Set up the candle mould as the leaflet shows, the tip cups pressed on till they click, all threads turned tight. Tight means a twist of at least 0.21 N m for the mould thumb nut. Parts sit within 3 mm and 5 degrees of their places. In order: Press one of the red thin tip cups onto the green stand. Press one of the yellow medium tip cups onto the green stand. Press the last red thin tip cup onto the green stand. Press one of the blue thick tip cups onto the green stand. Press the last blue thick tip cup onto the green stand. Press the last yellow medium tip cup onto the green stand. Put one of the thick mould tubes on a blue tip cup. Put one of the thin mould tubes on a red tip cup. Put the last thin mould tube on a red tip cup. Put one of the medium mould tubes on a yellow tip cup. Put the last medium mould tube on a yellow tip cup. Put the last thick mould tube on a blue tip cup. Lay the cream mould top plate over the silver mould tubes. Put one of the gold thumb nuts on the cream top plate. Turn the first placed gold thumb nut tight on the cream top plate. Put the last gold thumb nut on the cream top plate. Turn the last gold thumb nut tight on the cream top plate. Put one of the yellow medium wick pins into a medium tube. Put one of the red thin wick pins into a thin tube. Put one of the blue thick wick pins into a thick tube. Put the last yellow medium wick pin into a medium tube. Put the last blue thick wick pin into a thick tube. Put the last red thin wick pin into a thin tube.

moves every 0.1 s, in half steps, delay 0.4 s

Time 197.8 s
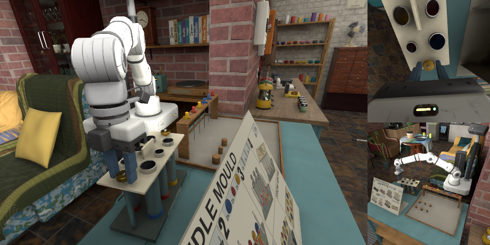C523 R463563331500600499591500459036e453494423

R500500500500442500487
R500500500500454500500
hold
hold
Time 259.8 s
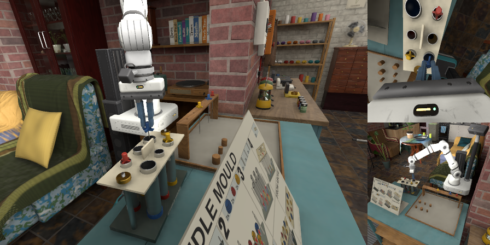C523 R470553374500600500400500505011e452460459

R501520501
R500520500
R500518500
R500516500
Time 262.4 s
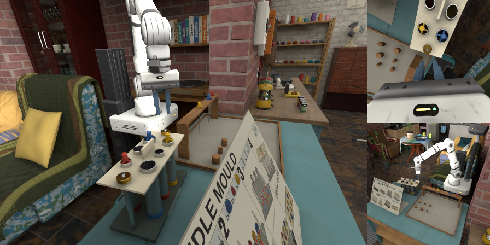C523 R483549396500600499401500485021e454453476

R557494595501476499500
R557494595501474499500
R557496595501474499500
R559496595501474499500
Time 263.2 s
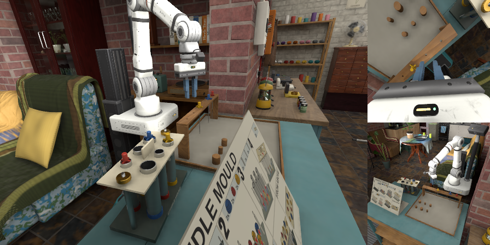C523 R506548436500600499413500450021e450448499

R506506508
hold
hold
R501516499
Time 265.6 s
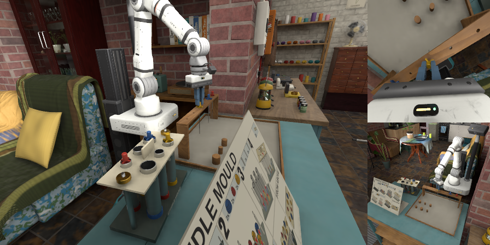C523 R513561447500600500418500442011e455449497

R500400500
R500392500
R500388500
R497392494
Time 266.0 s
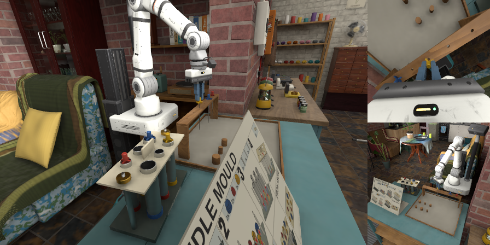C523 R513551447501600500418500442011e449448501

R483406471501498501500
R469428445
R457460420500498500500
R450488406499496501500
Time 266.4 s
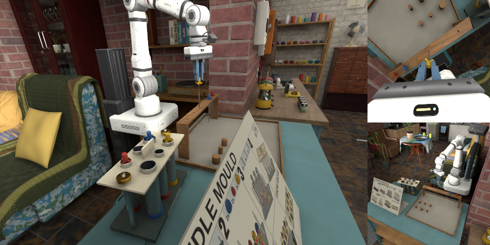C523 R513528446501600500418500442011e444448506

R445500401499496501500
R444502398499496501500
R446502399
R445502401499496501500
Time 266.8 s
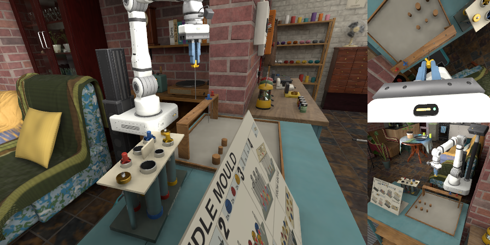C523 R506515434501600501419501441011e446448503

R445502401499496501500
R446502399499496501500
R446502399
R446502399499496501500
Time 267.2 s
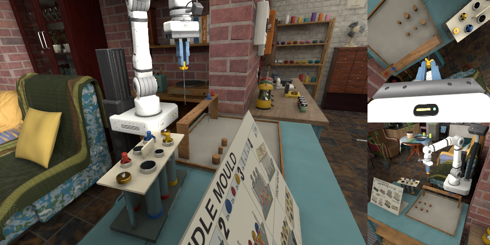C523 R495515413500600501421501439011e450449493

R446502399497496500500
R445502401499496499500
R445502401500496500500
R446504402
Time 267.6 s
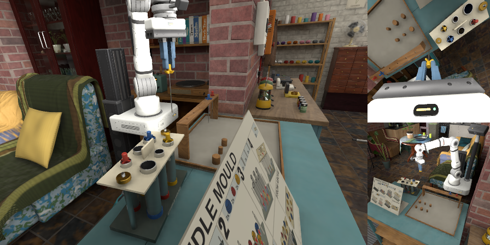C523 R484515393500600501422501437011e452452478

R454518414499498501500
R463532431
R477552460497498500500
R489566482
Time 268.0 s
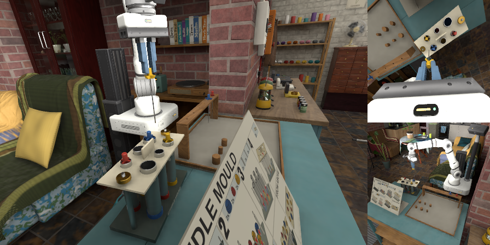C523 R472516372500600501424501435011e452460460

R499578499
R500584500
R501590499
R500588500
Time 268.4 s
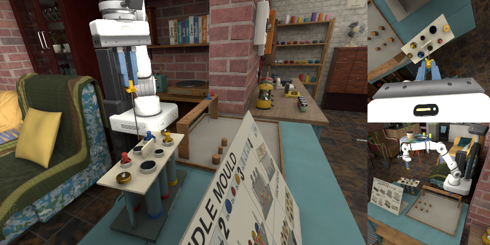C523 R465524359500600500425500434011e451465452

R501578501
R501564501
R500536500
R500512500
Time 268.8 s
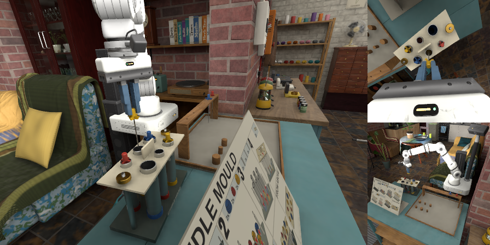C523 R465542359500600500425500434011e451466450

hold
hold
R500508500
R499516501
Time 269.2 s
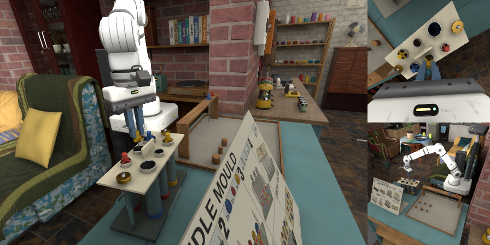C523 R465553359500600500425500434011e452467448

R497522500
R497520500
R500518500
R500514500
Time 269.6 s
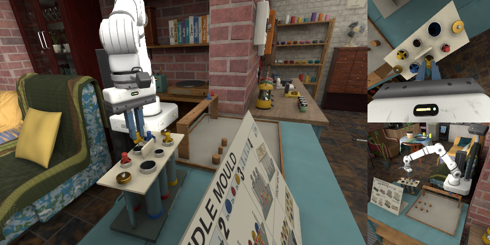C523 R465555360500600500425500434011e452468448

R500514500
R500512500
R500508500
hold
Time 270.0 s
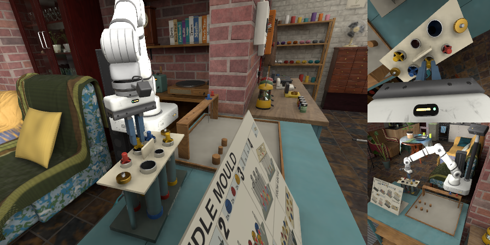C523 R465559360500600500425500434011e452468447

hold
R500500500
R500500500500500500510
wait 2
R500498500
R500494500
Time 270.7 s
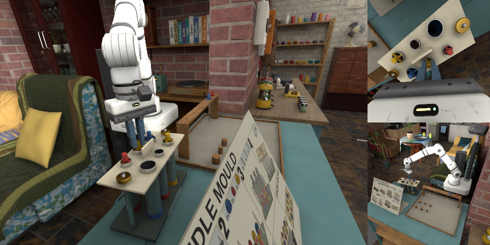C523 R465560360500600500425500434011e452469446

R500474503
R503452508
R520450537
R539464570499502499500
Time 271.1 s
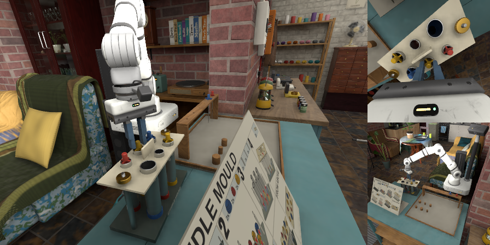C523 R465560360500600500425500434021e452469446

R550480594
R551490601497502497500
R553498600497504497500
R553498600
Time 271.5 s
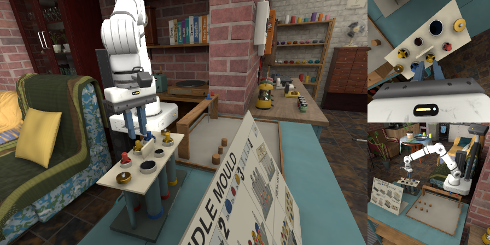C523 R468552364500600500425500434021e452463455

R553496600500502497500
R553496600500502497500
R551496601498502496500
R554496601497502497500
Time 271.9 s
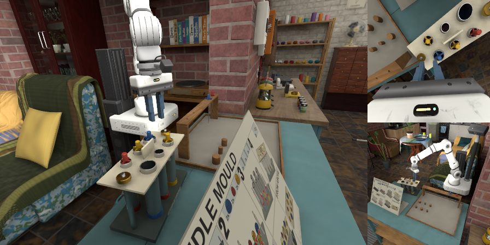C523 R479550385502600497424499436021e453455472

R554496601
R553496600500502497500
R553496600500504497500
R553496600500504497500
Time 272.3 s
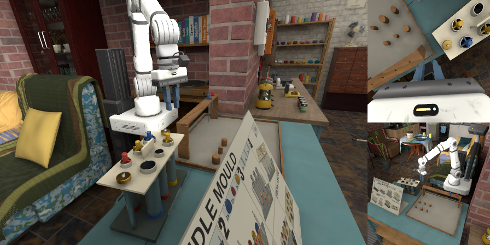C523 R490549406504600495423500437021e452450488

R554496601498502496500
R555496599498502496500
R553496600
R554496598499502499500
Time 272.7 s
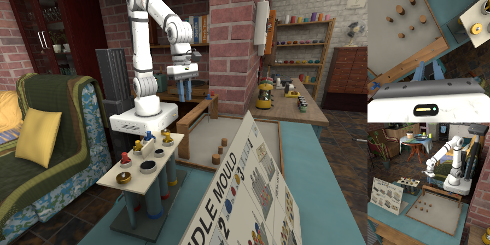C523 R501548427504600493421499438021e448448500

R555496599499504499500
R554496601500504497500
R554496601500502497500
R551498595500502497500
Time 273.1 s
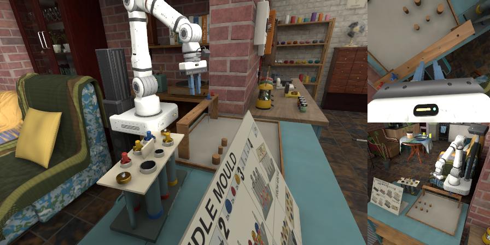C523 R512548448506599491420500439021e443448507

R542508576500502497500
R529518551
R515514525
hold
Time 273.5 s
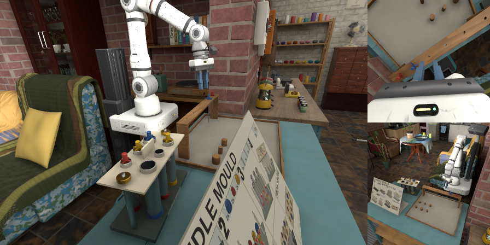C523 R522547469507599489419499441021e441448508

R501500501
hold
R501504499
R501516499
